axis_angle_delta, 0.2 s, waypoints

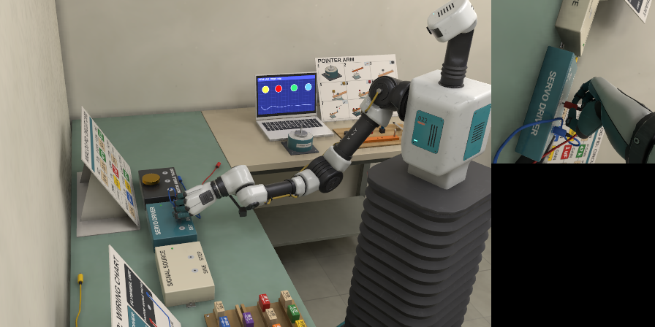R 614 -480 74, 37 -80 -47, 91 41 0, 1, tips 18 35 105, 18 57 108, 7 45 64, -10 43 57, -22 42 52. Base. Camera 1383 713 977, -59 -67 -46, -76 65 4

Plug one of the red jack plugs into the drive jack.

position: -0.1 -0.2 -0.8; rotation: 0.83 0.54 -0.12 0.7; gripper: 0.0; thumb: 0.3 1.8 -1.0; index: 0.4 -1.7 -1.1; middle: 0.0 0.0 -0.1; ring: 0.0 0.0 0.0; little: 0.1 -0.1 0.0
base: 0.0 0.0 0.0
